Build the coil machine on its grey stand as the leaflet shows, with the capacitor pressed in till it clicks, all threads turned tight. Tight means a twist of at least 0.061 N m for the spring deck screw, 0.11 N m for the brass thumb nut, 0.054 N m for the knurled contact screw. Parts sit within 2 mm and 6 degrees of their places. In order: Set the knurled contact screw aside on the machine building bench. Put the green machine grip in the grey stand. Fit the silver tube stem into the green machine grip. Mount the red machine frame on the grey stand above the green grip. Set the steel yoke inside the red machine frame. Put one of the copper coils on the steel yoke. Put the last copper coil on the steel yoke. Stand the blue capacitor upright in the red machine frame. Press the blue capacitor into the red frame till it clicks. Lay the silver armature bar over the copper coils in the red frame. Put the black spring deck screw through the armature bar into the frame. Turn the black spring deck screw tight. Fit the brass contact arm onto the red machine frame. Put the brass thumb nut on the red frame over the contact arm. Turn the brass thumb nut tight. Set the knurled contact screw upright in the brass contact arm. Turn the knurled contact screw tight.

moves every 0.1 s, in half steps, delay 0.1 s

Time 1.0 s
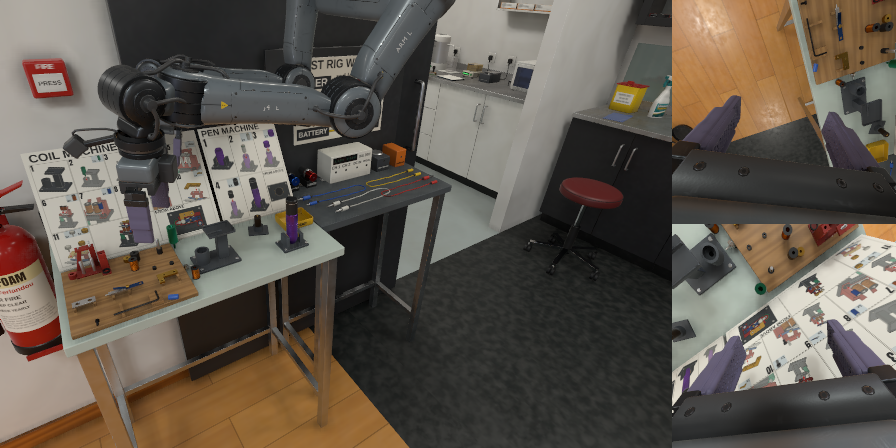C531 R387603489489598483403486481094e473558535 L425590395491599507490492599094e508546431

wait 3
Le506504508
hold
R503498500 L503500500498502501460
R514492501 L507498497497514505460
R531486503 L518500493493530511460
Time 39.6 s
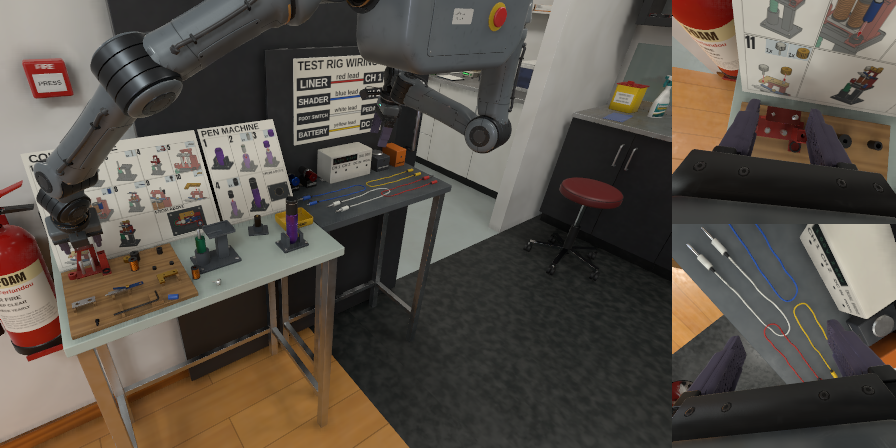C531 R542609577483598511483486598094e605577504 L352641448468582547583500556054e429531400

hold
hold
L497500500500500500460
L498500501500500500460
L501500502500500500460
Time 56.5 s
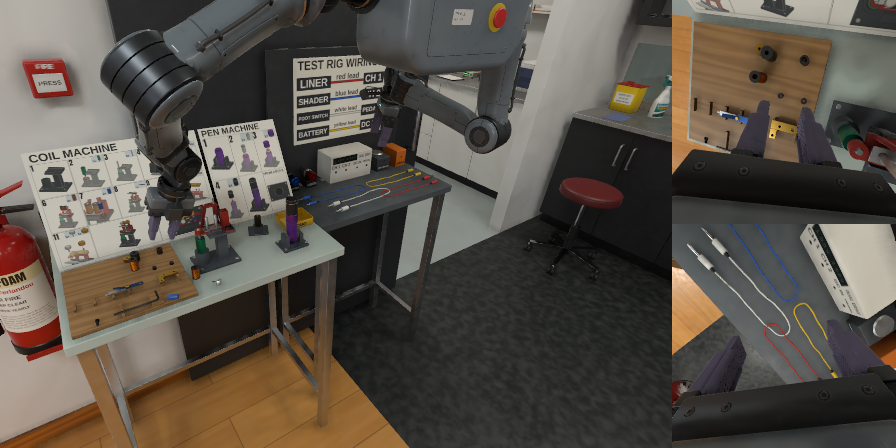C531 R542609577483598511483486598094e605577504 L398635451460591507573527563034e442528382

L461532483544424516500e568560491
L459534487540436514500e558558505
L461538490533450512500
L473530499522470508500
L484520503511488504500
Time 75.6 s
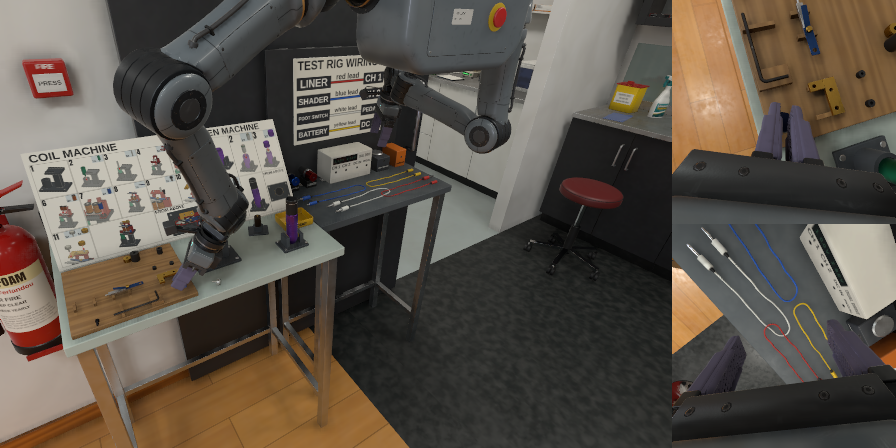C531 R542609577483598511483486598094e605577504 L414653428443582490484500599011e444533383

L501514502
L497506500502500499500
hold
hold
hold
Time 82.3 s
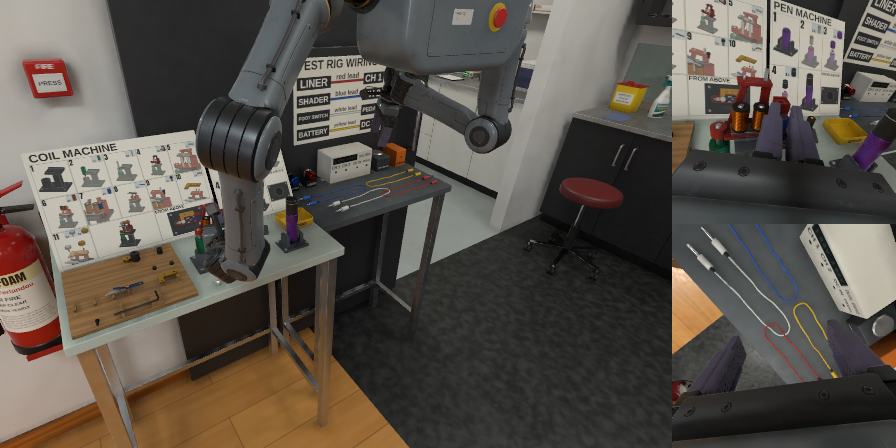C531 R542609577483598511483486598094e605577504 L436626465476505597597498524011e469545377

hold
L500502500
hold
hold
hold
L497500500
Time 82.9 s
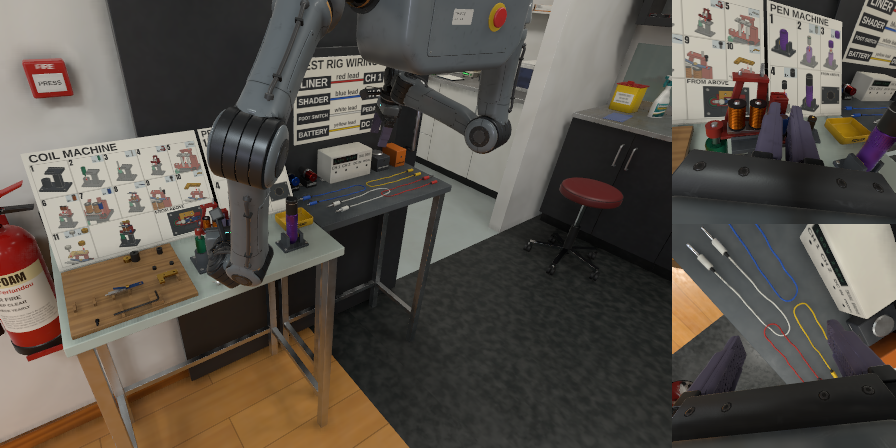C531 R542609577483598511483486598094e605577504 L437628466476503597597500524011e472549379

L498502501
L498502501
L498506501
L500508500
L500508500
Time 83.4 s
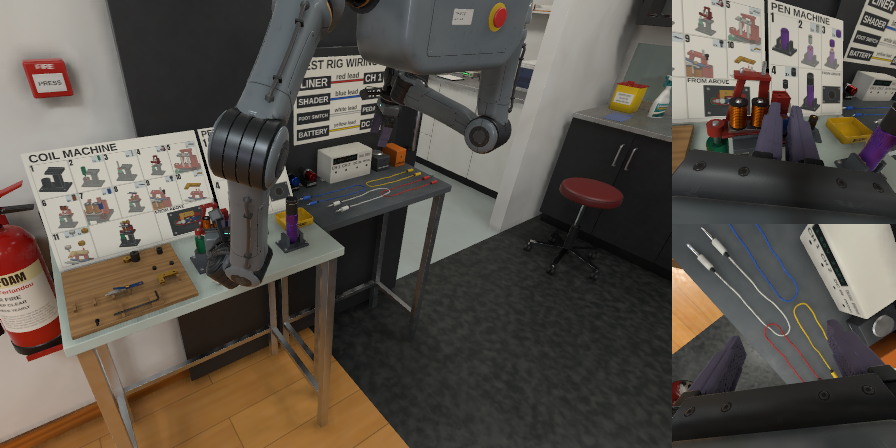C531 R542609577483598511483486598094e605577504 L436629466476503597597500524011e472549380

L500506500
hold
hold
L500500500500500500510
L500500500500500500507
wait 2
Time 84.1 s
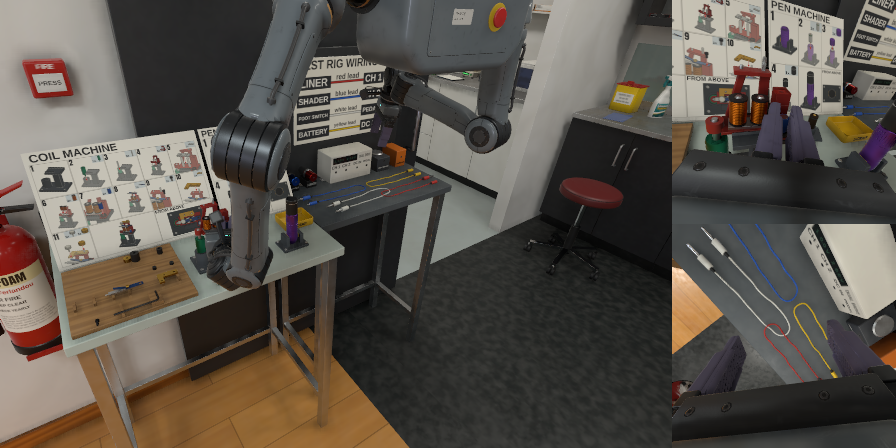C531 R542609577483598511483486598094e605577504 L436630466476503597597500524011e472550381

hold
hold
hold
hold
L502498490
L505496478499500498500
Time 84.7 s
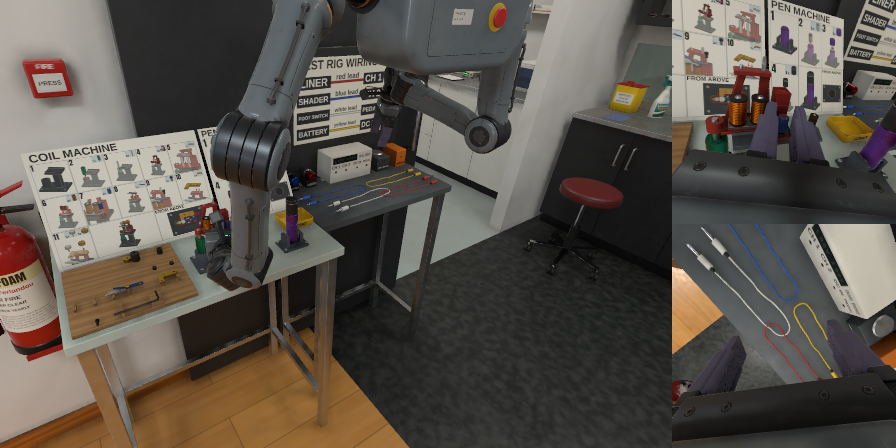C531 R542609577483598511483486598094e605577504 L436630466476503597597500524018e472550381

L509494467492500496500
L508492465484500493482
L502494480469498484500
L497496500454498478500e424404466
L496496511445496473500
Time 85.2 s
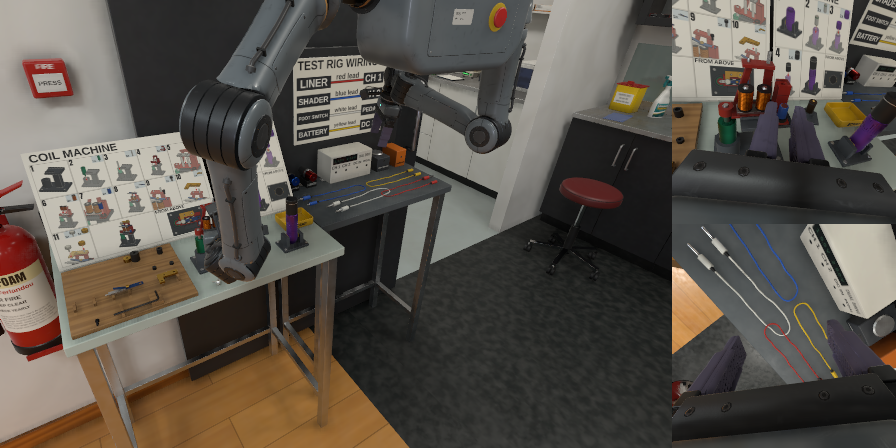C531 R542609577483598511483486598094e605577504 L438628459476524594597495525018e467539374

L500498513439494469500
L503498513435492470500e367396549
L502496512436492472500e357404587
L499494508439490475500e379412598
L498494504441488478500
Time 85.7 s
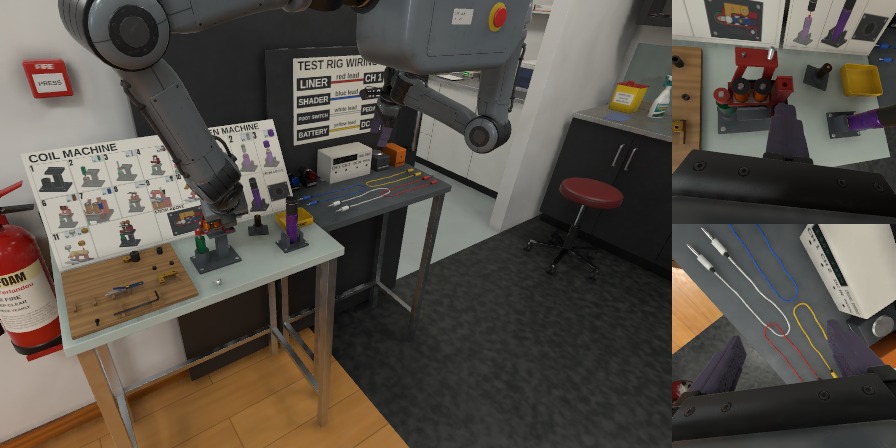C531 R541609577483598511483486598094e605577504 L438627463486577562592487537000e434511381

L497492503448488483500
L496492501456490487500
L496494501461492487500e504528499
L496498501463492489500e513562497
L497506503463490489500
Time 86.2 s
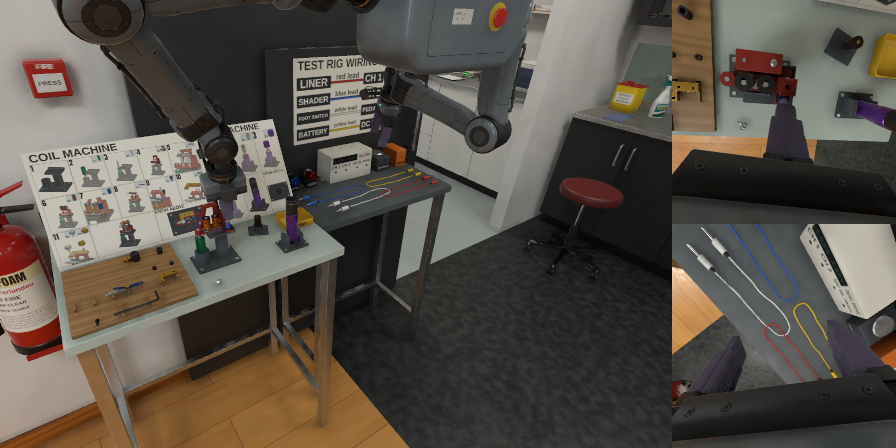C531 R542609577483598511483486598094e605577504 L437625463494597522586493550000e424504393

L501514504466490489500
L501518507475494492500
L499516506486498496500
L501512502
hold
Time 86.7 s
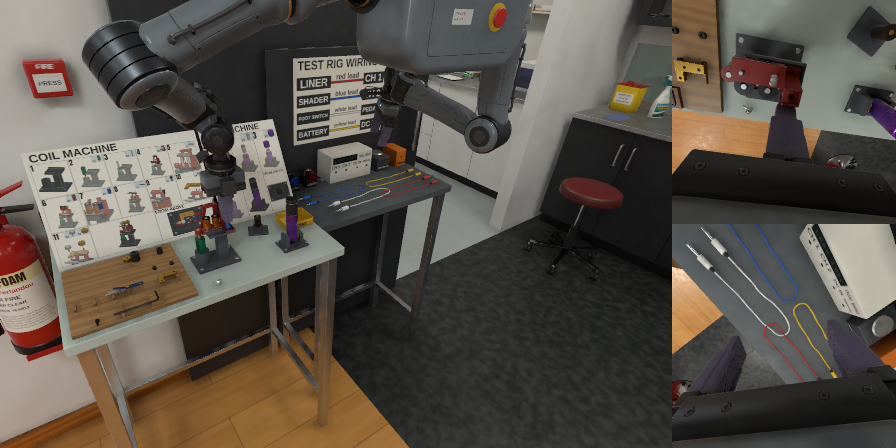C531 R542609577483598511483486598094e605577504 L437628463500600500583500555000e429527396

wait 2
L501500502
L501500502
L500502503
L500504503
L501506502
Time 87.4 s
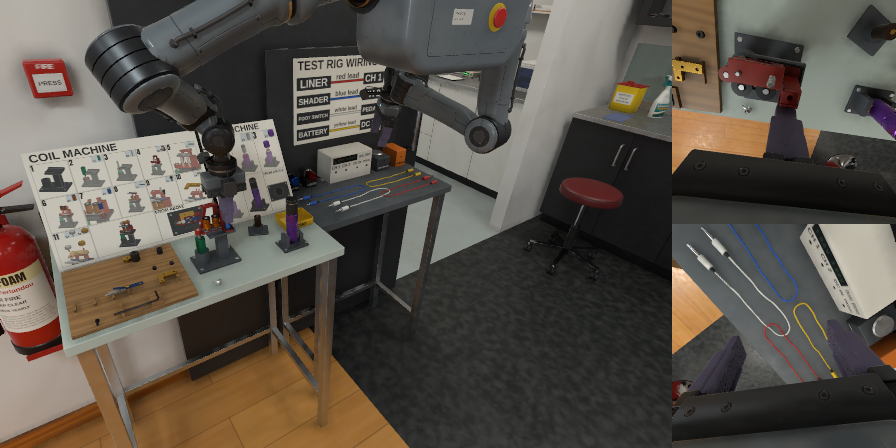C531 R542609577483598511483486598094e605577504 L437629464500600500583500556000e430528397

L500508500
L500510500
L502510499
L502514499
L502518499
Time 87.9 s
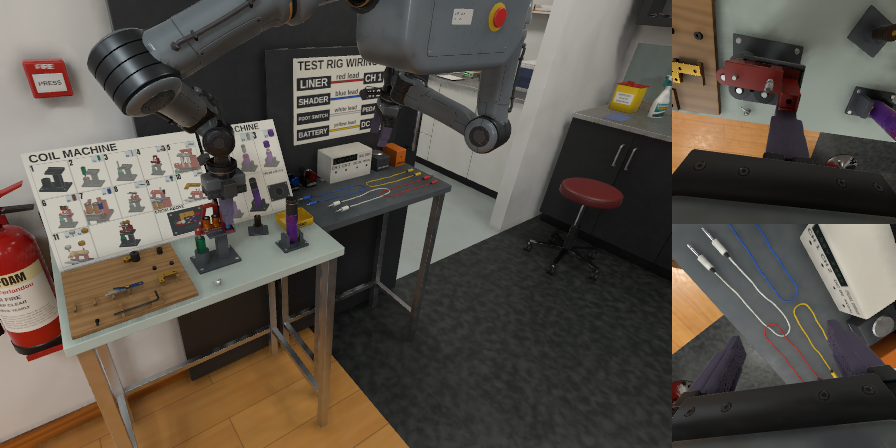C531 R541609577483598511483486598094e605577504 L437630464500600500583500555000e430529397

hold
L502518499
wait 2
L502506499
L500492497
L497464497500498500500
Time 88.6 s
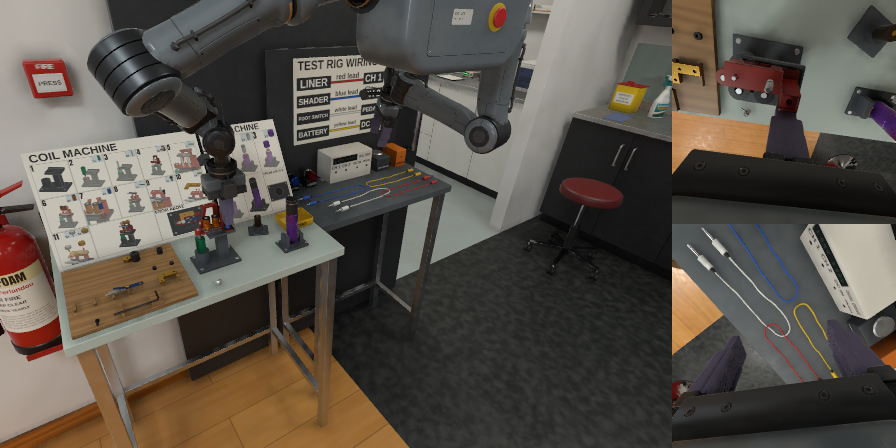C531 R542609577483598511483486598094e605577504 L437630464500600500583500555000e430529397

L492440493500494500523
L475450485500482500500
L458476470500468500500
L437504454500452500500
L422522445500440500500
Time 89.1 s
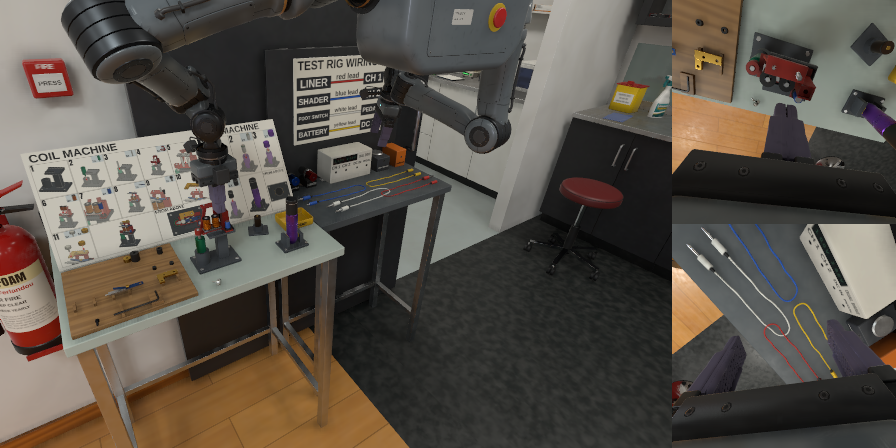C531 R542609577483598511483486598094e605577504 L432620460500600500574500567007e425515395

L415530443500436500500
L415532443500438500500
L415532440500438500500
L415530440500436500500
L415530440500436500500
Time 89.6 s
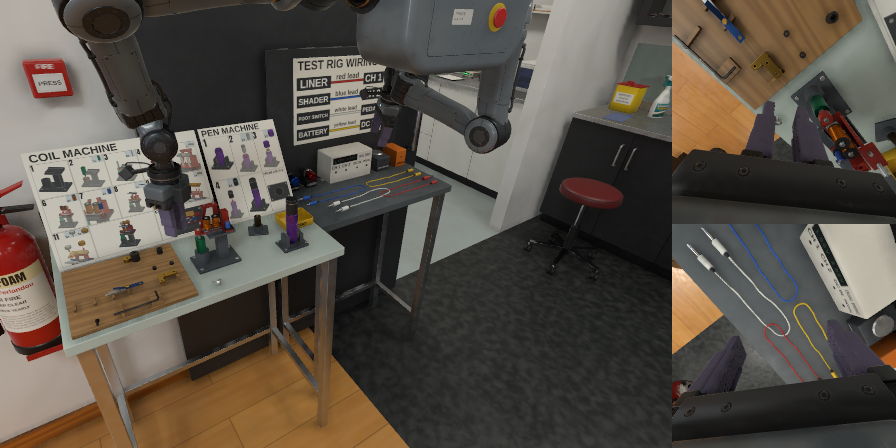C531 R542609577483598511483486598094e605577504 L409628444500600500524500597023e422504395

L417532442501436502500
L417536442500436503500
L415540443498438501500
L430548451500448500500
L447556463500458500500
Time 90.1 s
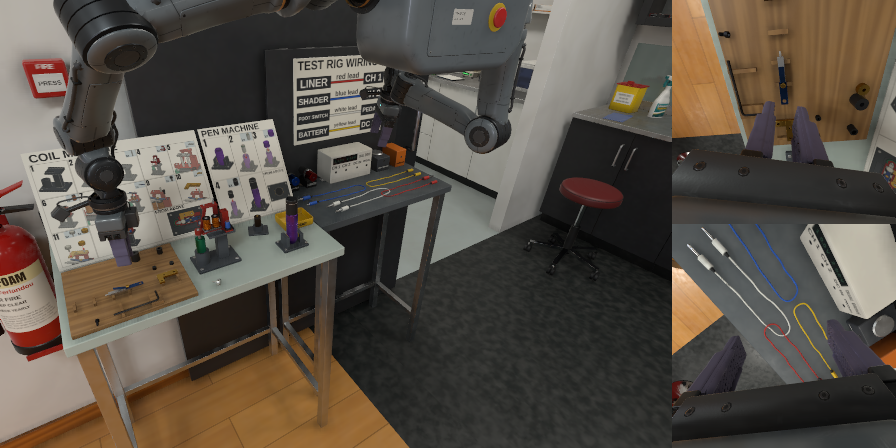C531 R542609577483598511483486598094e605577504 L385637427500600500462500593023e426516393

L470548478498476501500
L487530493498490501500
L496514498
L500504500
hold
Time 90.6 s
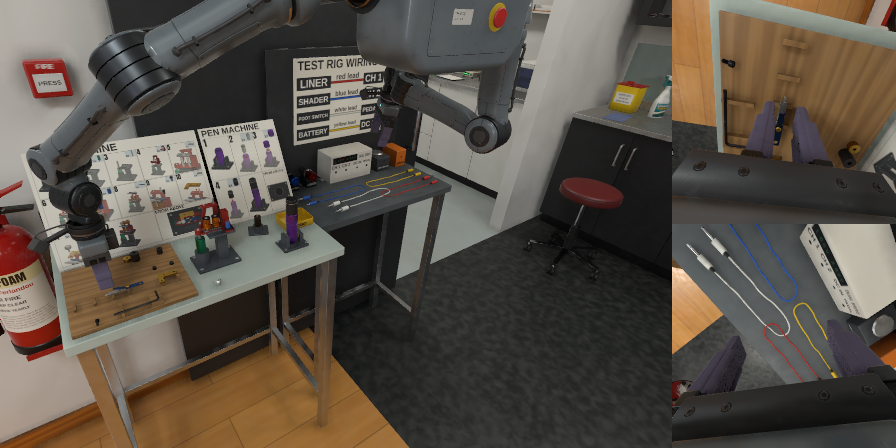C531 R542609577483598511483486598094e605577504 L377648422501600500443500582023e429530400

hold
L500506500
L500516500
L501528502
L500534503
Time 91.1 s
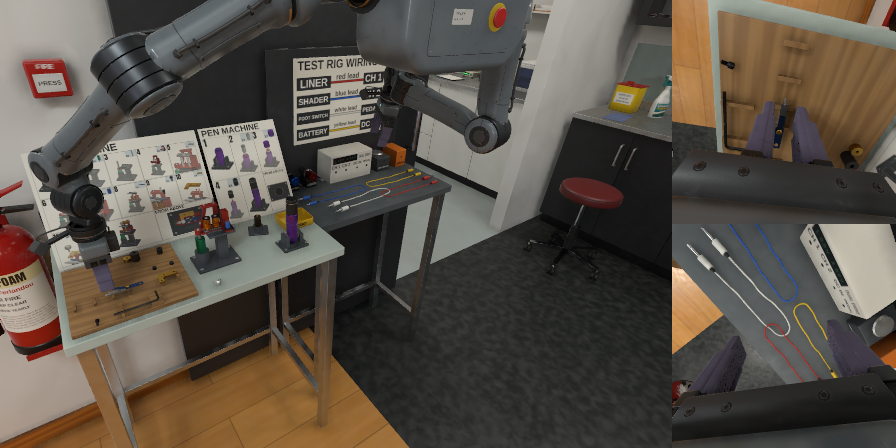C531 R542609577483598511483486598094e605577504 L377649421500600500443500582023e429531400

L501528502
L500518500500502500500
L499508498
hold
hold
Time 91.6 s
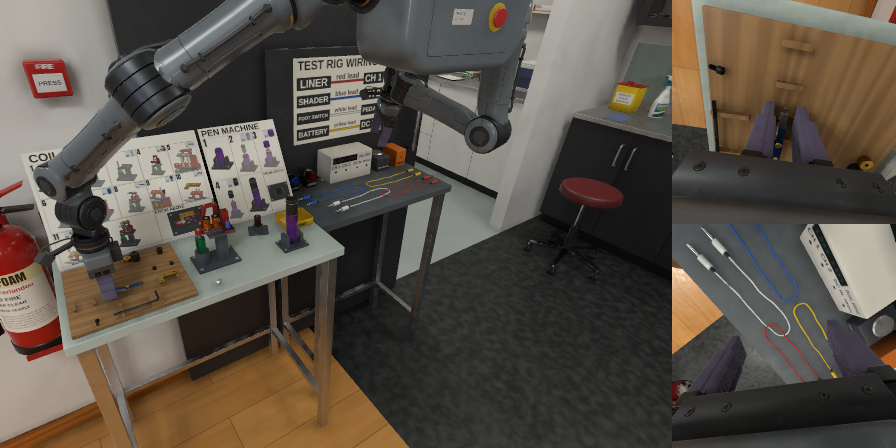C531 R542609577483598511483486598094e605577504 L377656422500600500444500583023e430536405

L500500500500500500477
hold
hold
hold
hold
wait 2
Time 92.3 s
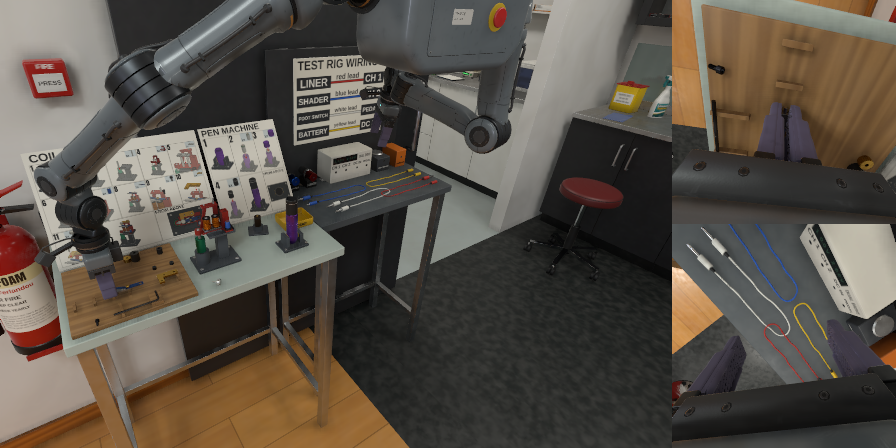C531 R542609577483598511483486598094e605577504 L377656422500600500444500583008e430536405

hold
L501488502
L505472503
L518446516
L535426533
L553428550500500500500
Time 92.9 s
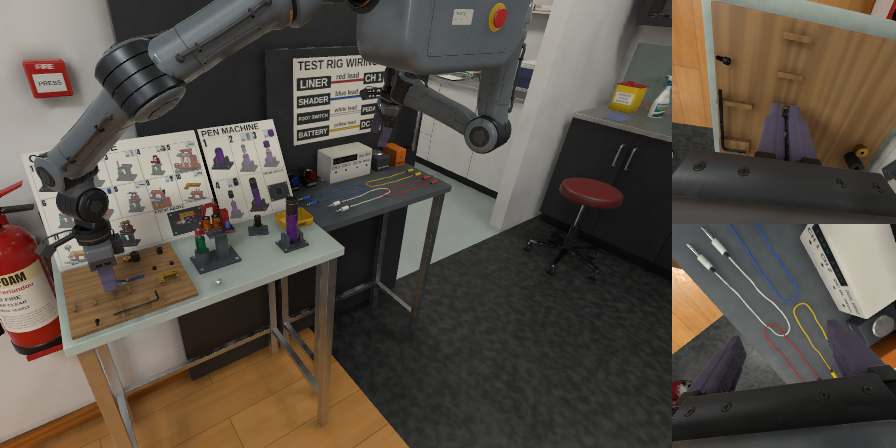C531 R542609577483598511483486598094e605577504 L379649423500600500444500583008e429530399

L566438560
L573446564
L571450566
L570450564
L570452564e494482502
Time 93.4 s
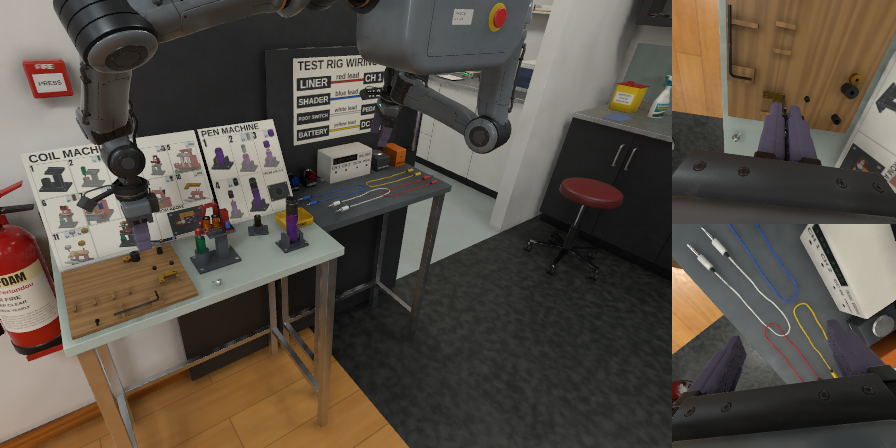C531 R542609577483598511483486598094e605577504 L397632440500600500444500583008e426512392

L570456564500502497500
L568464561
L558486553
L547506542500500500500
L530514527
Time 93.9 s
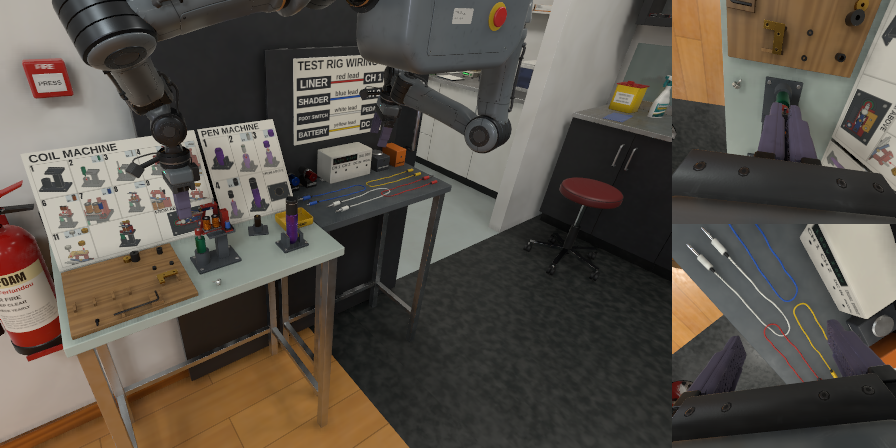C531 R542609577483598511483486598094e605577504 L415622456500600500445500583008e426515394

L512516511
L501510502
L500504500
hold
hold
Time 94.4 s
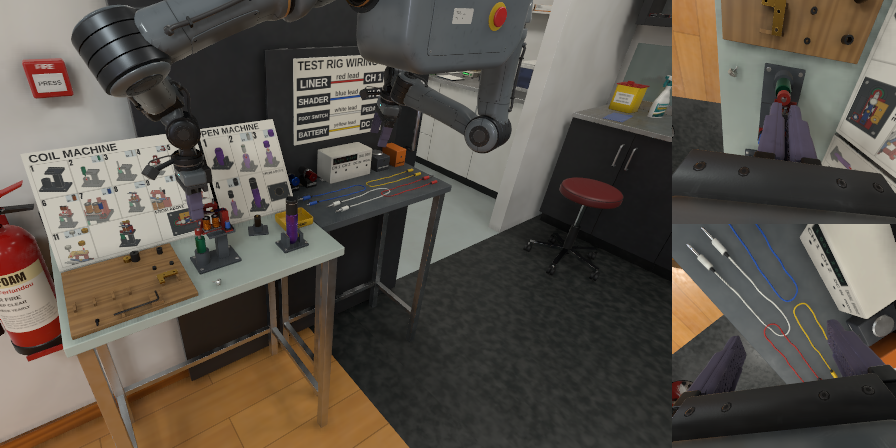C531 R542609577483598511483486598094e605577504 L419625460500600500444500583008e428522395

hold
L502500499
L503500500
L503500500
L503502500
L500506500
L500506500
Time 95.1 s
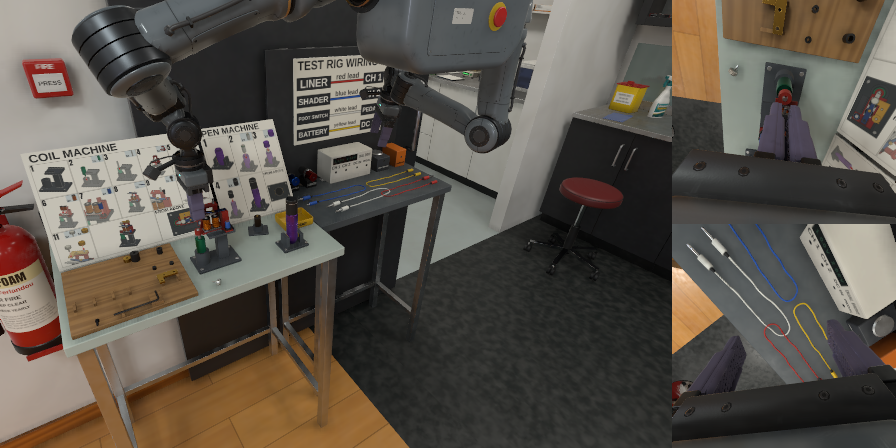C531 R542609577483598511483486598094e605577504 L420625460500600500445500583008e428522395

L500504500
hold
hold
L502500499
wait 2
L502500499500500500510
L502500499500500500505
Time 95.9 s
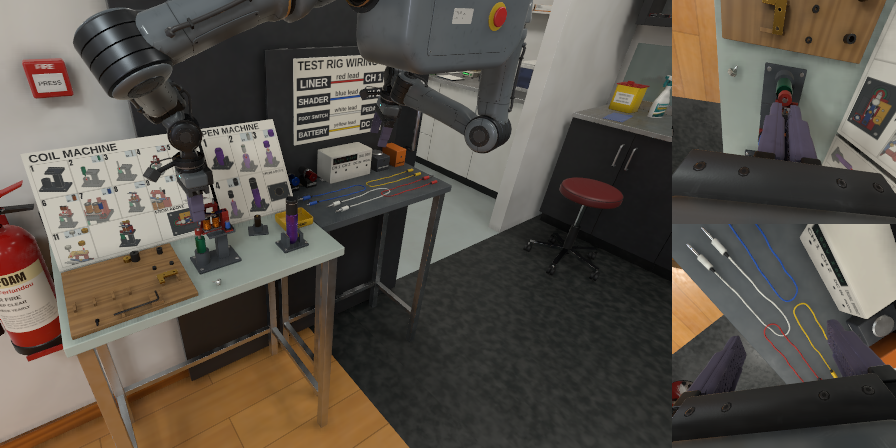C531 R542609577483598511483486598094e605577504 L420626460500600500444500583008e428523395

hold
L500500500
hold
hold
hold
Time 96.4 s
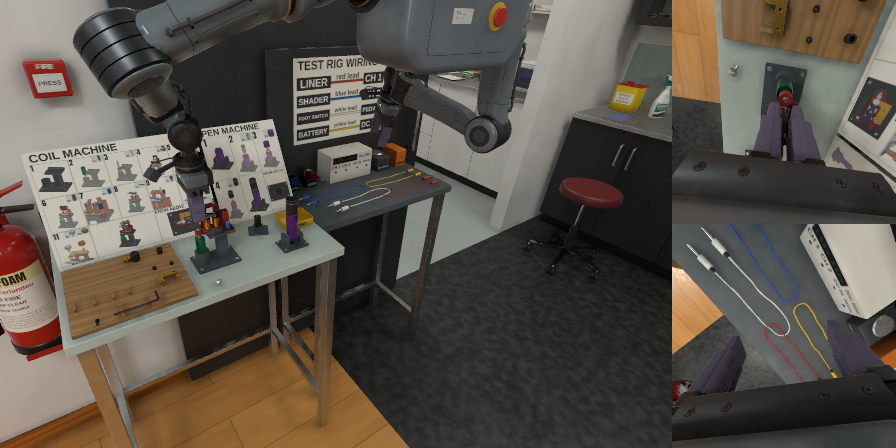C531 R542609577483598511483486598094e605577504 L420626460500600500444500583013e428523395

hold
L500488500
L499474498500498500500
L489466486501492502500
L480466472501482502509
L467490452504466502500e463382512
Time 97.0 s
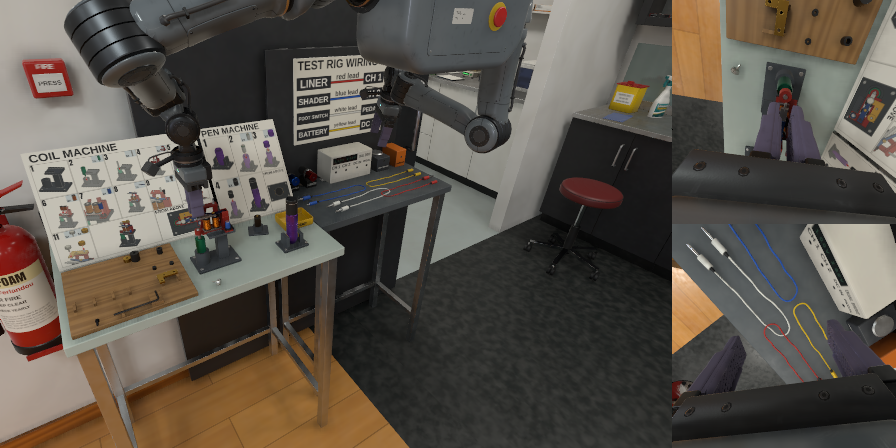C531 R542609577483598511483486598094e605577504 L419621459500600501442499581013e426516394

L456518440507454502500e453364543
L448532429508448501500e463394556
L440538420510442500500
L438542414511438501500
L437542412511438501500
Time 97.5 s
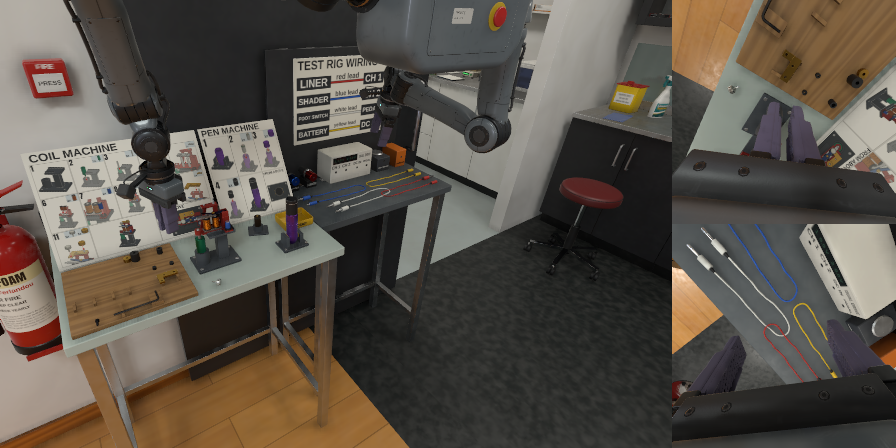C531 R542609577483598511483486598094e605577504 L407625441498600506413495549013e418490401

L438542414512440498500
L439542415512440498500
L441542414512440496500
L441542414512440496500
L444546424510446497500
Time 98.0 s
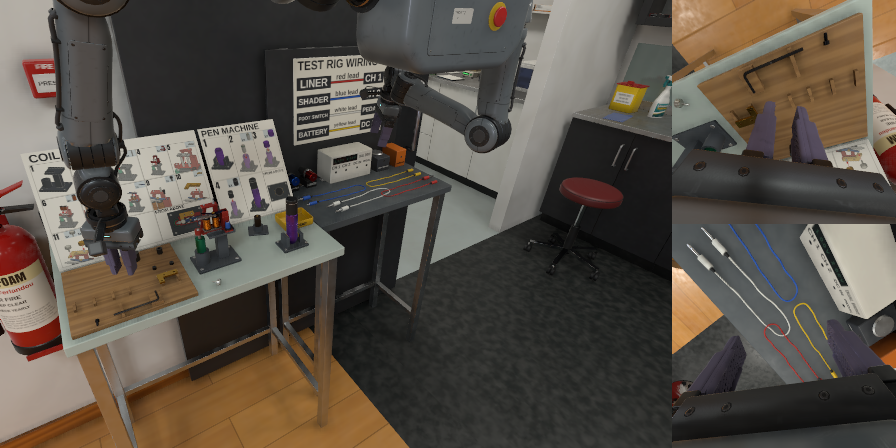C531 R542609577483598511483486598094e605577504 L390637417494599514401495490022e422498395

L454550440507456497500
L471542464506472498500
L486528486503486500500
L495514497500496500500
L497506500
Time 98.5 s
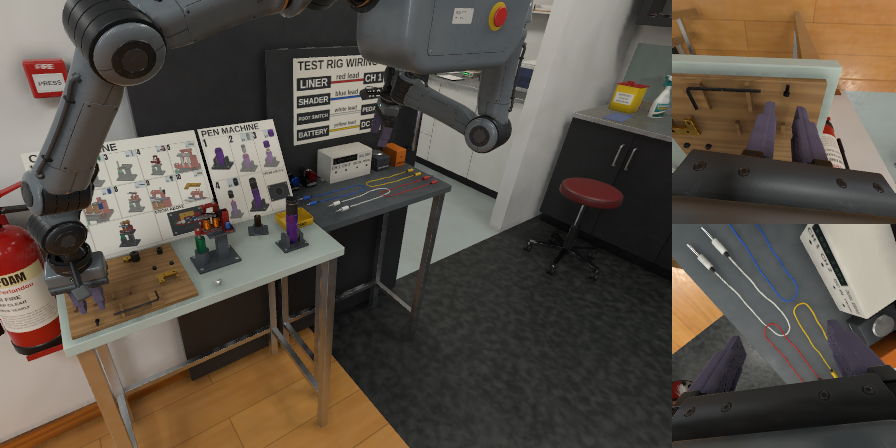C531 R542609577483598511483486598094e605577504 L379648403491598519410500456022e430517390

hold
hold
L500504503
L498514504
L499526506500498500500
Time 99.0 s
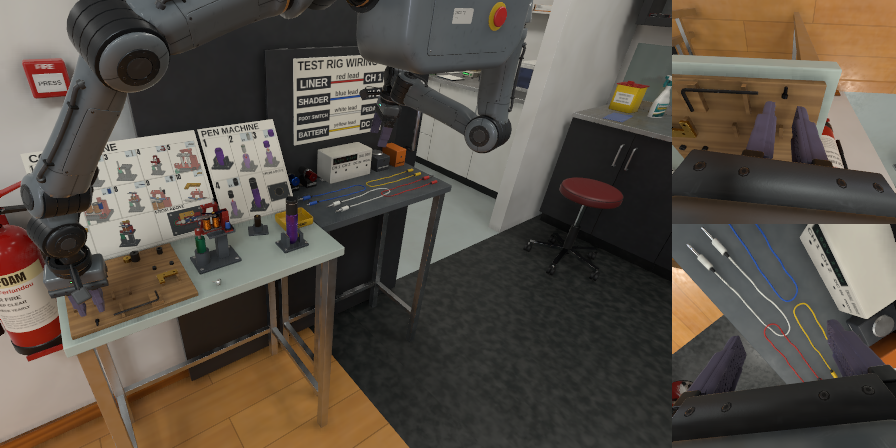C531 R542609577483598511483486598094e605577504 L379650403491598519410500456022e430519390

L498534507
L498528507
L499518506
L500508500
hold
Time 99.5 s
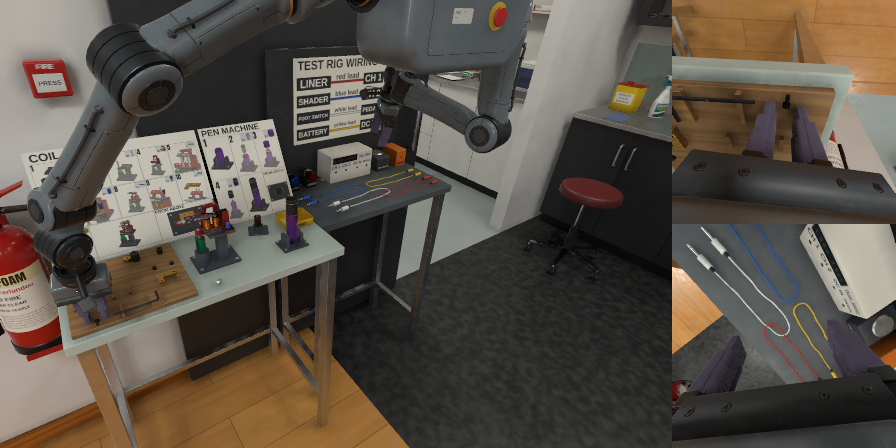C531 R542609577483598511483486598094e605577504 L378657405491598519410500456022e432528393

hold
L498500501500500500478
hold
L500500500
hold
hold
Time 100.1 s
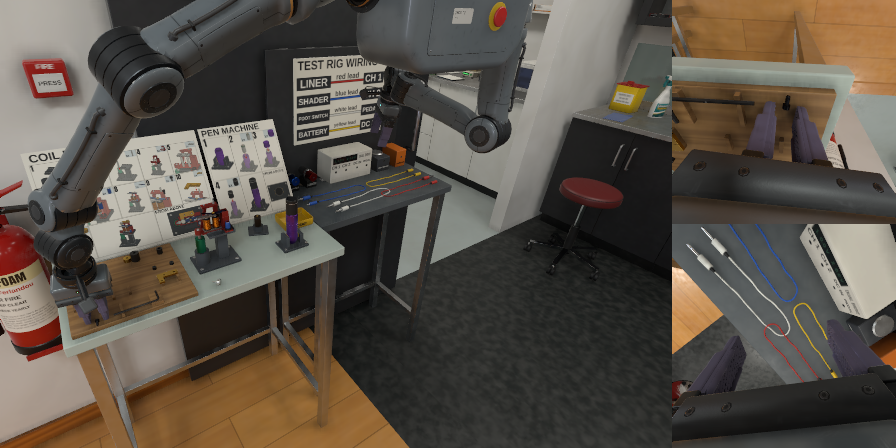C531 R542609577483598511483486598094e605577504 L378657405491598518410500456021e432528394

hold
hold
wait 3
L501488502
L504472505503498503500
L514452520509498508500e483424473
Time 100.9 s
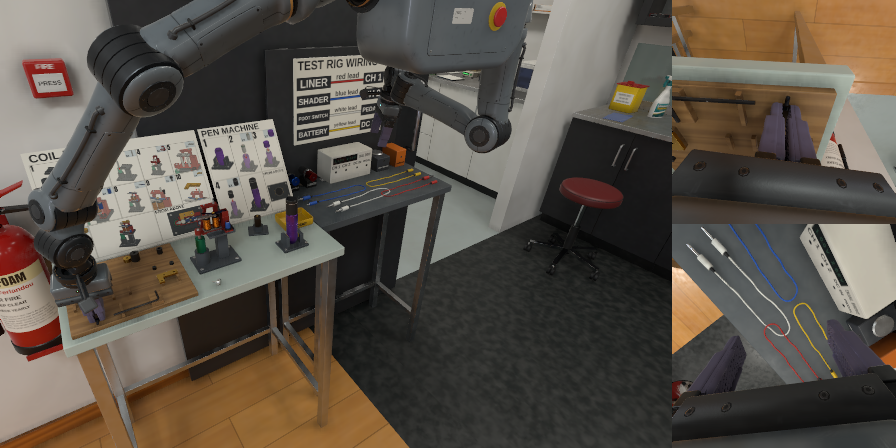C531 R542609577483598511483486598094e605577504 L378656405491598519410500456007e432527393

L529438539520500512500e474400480
L548438559529498517500e473408496
L563446578538496521500e481438505
L568452584543496524500
L567454582544496526500
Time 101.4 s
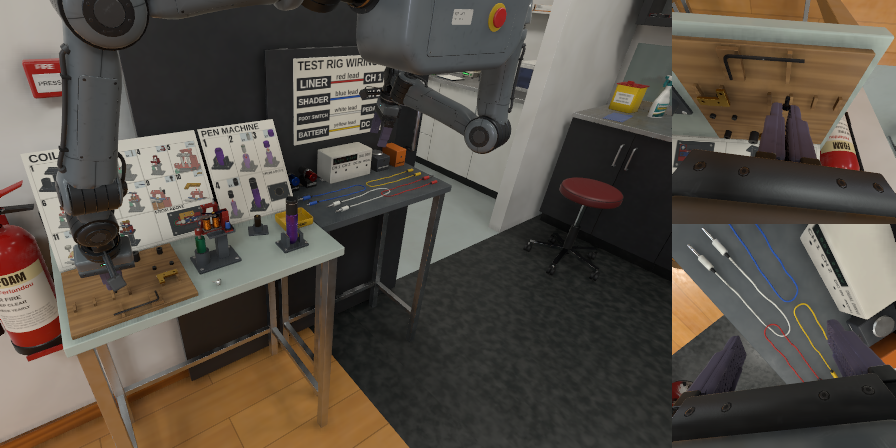C531 R542609577483598511483486598094e605577504 L388641418477590537412497453007e426505390

L566456581543496524500
L566456581543498524500
L566454581544498526500
L566454578544496526500
L567454580544496526500
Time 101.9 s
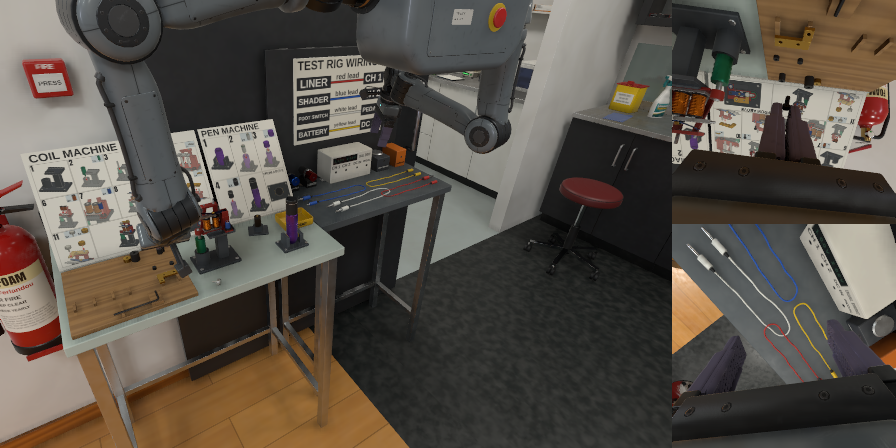C531 R542609577483598511483486598094e605577504 L407628440458561567414497449007e433512383

L567452580543498527500
L569454578544498526500
L569460575543498524500
L561480566538498521500
L548502553529500517500
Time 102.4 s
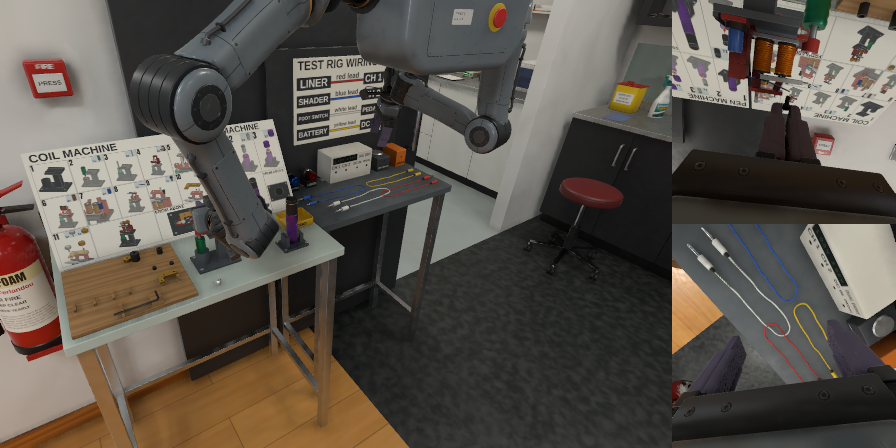C531 R542609577483598511483486598094e605577504 L426615462446518582416499445007e455535377

L531514534519500510500
L515518516508500504500
L505512503
hold
L500502500500500500500
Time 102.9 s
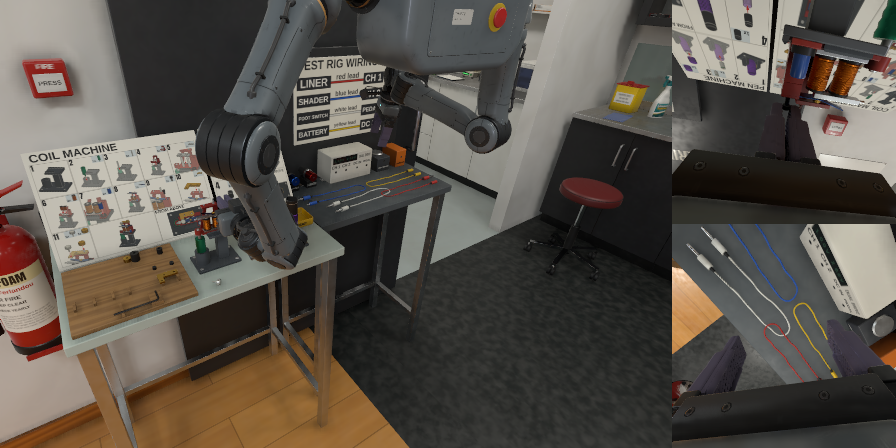C531 R542609577483598511483486598094e605577504 L433618470444500583417500444007e468550382

hold
hold
hold
L499500498
L499500498
L499500498
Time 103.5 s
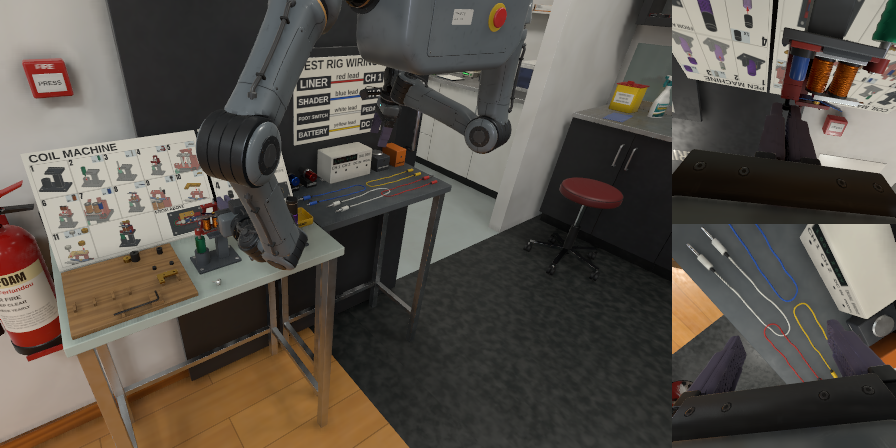C531 R542609577483598511483486598094e605577504 L433618470444500583417500444007e468550382

L499502498
L499504498
L500506500501498502500
L500508500
L501510502500500500500
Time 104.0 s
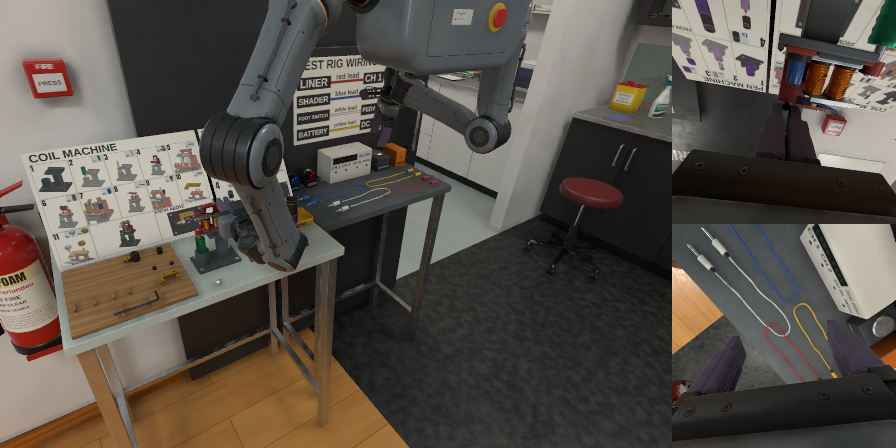C531 R542609577483598511483486598094e605577504 L433619470444499583417500444007e469551382

L498508501
hold
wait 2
L500502500500500500510
L500502500500500500505
hold
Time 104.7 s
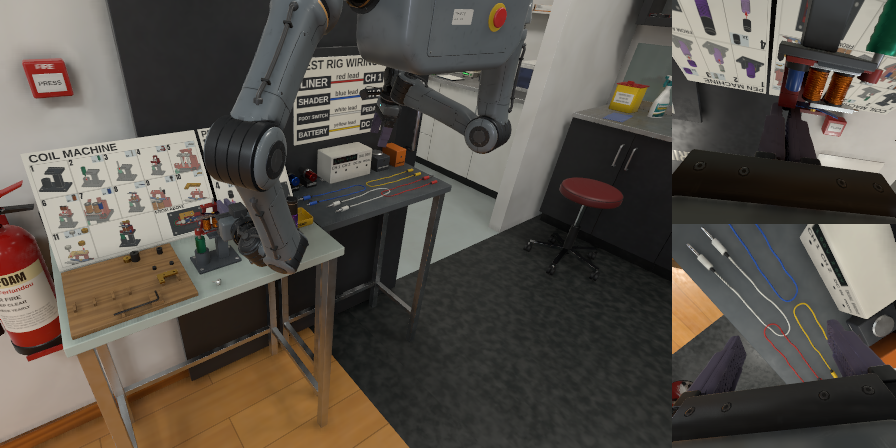C531 R542609577483598511483486598094e605577504 L433620470444499583417500444007e470552383

hold
hold
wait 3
L505498491
L512496480497500500500
L519496472490500500500
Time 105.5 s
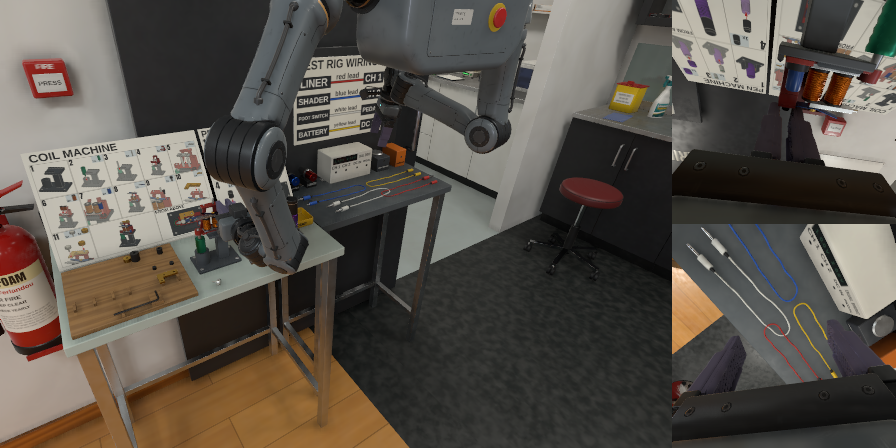C531 R542609577483598511483486598094e605577504 L433620469444499583417500444012e470552383

L520496471481500502500
L510496487463502505500
L501498504443506505500
L494500512433512506500
L496502514428518504500
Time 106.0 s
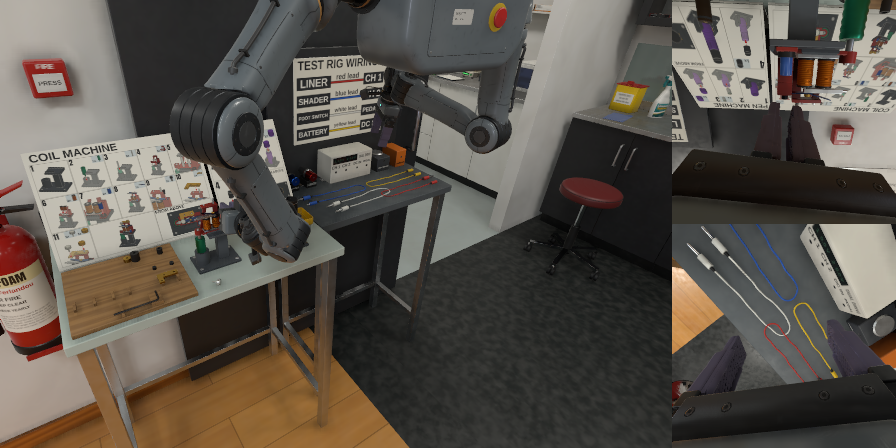C531 R542609577483598511483486598094e605577504 L437619465445522581416481448012e460539377

L497500515427522502500
L497498515429526501500
L499500514431532497500
L499498511434534495500
L497496505445530493500
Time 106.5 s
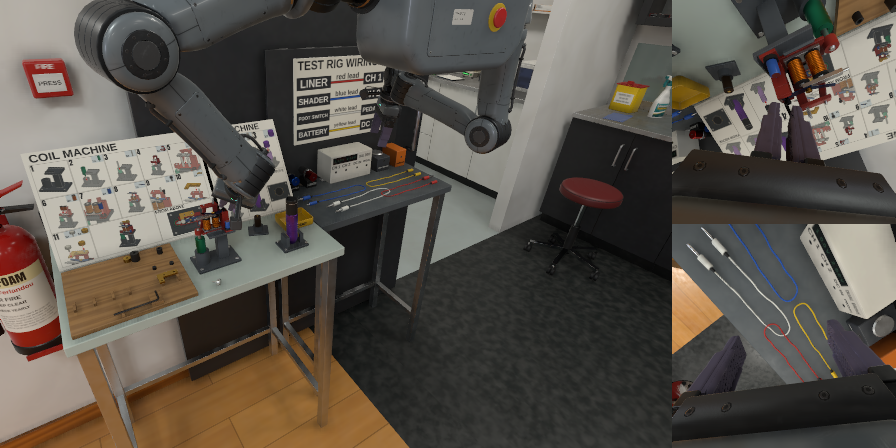C531 R542609577483598511483486598094e605577504 L436620469462571559410458492012e433516384

L498496504458526493500
L498498504462524492500
L498498504464524491500
L497496503466524489500
L498498504466524486500e502548512
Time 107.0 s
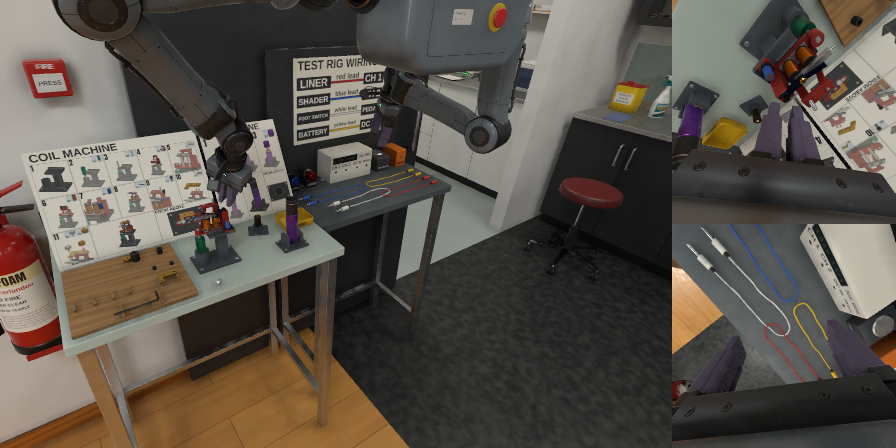C531 R542609577483598511483486598094e605577504 L436618470479593532411468534012e423504394

L497500505467524485500
L498508507468526482500
L503518503466526481500e507594546
L503520507479516486500e502566544
L503518507491506492500
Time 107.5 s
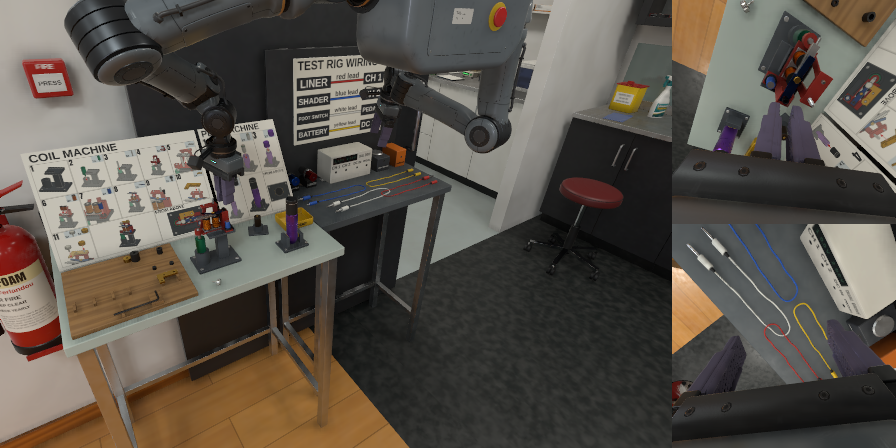C531 R542609577483598511483486598094e605577504 L435619471497600504422495562012e424521400

L504514499
hold
hold
hold
L498500501
hold
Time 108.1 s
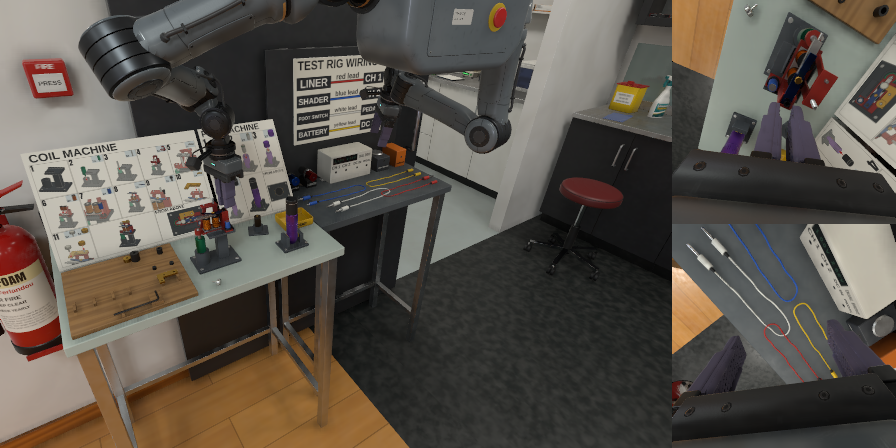C531 R542609577483598511483486598094e605577504 L436622471500600500423500564012e424526403

L498500501
L497502500
L497506500
L499508498
L502508499
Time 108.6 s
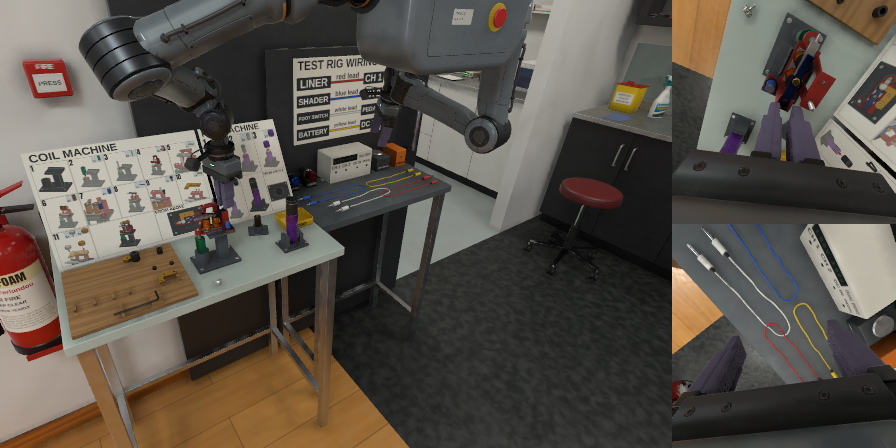C531 R542609577483598511483486598094e605577504 L435622472500600500423500564012e424526403

L500506500
hold
hold
L500500500500500500488
hold
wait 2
